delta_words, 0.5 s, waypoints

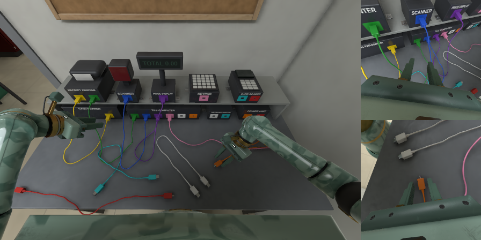R 176 586 223, -43 86 -26, -52 -1 86, 34. L -324 431 311, 37 72 58, 84 0 -54, 34. Base. Head 0 53. Camera 628, 0 80 60, 100 0 0

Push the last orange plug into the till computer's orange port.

R left 3 down 25 near 2 cw 1 L right 0 tipaway 0 B500500500 E498499
